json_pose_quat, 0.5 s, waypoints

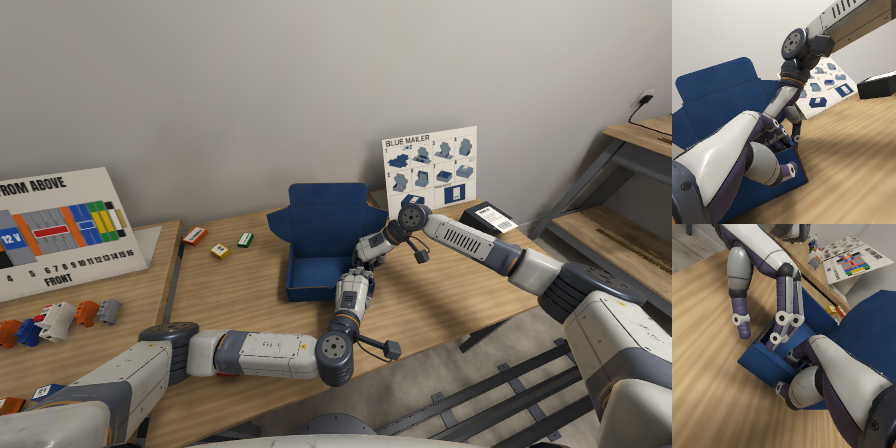R 508 -94 41, 1 3 -100, -15 99 2, 3, tips 15 35 122, 21 54 125, 5 53 123, -12 54 120, -27 54 109. L 433 -86 72, 55 -38 -74, -80 0 -60, 29, tips 15 -26 125, 22 -72 126, 4 -68 125, -12 -68 122, -27 -70 109. Base. Head 0 45. Camera 126 1 617, 71 0 -70, 0 -100 0
{"right": {"position": [0.508, -0.094, 0.041], "rotation": [0.007, -0.073, 0.997, 0.013], "gripper": 0.003, "thumb": [0.015, 0.035, 0.122], "index": [0.021, 0.054, 0.125], "middle": [0.005, 0.053, 0.123], "ring": [-0.012, 0.054, 0.120], "little": [-0.027, 0.054, 0.109]}, "left": {"position": [0.433, -0.086, 0.072], "rotation": [0.089, -0.614, 0.703, -0.348], "gripper": 0.029, "thumb": [0.015, -0.026, 0.125], "index": [0.022, -0.072, 0.126], "middle": [0.004, -0.068, 0.125], "ring": [-0.012, -0.068, 0.122], "little": [-0.027, -0.070, 0.109]}, "base": [0.000, 0.000, 0.000], "head": [-0.001, 0.786]}

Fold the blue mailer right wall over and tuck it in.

{"right": {"position": [0.509, -0.091, 0.032], "rotation": [0.009, -0.076, 0.995, -0.066], "gripper": 0.000, "thumb": [0.015, 0.046, 0.120], "index": [0.020, 0.043, 0.120], "middle": [0.005, 0.049, 0.121], "ring": [-0.012, 0.055, 0.121]}, "left": {"position": [0.439, -0.085, 0.053], "rotation": [0.083, -0.622, 0.708, -0.323], "gripper": 0.014, "thumb": [0.015, -0.026, 0.124], "index": [0.020, -0.054, 0.122], "little": [-0.027, -0.069, 0.110]}}
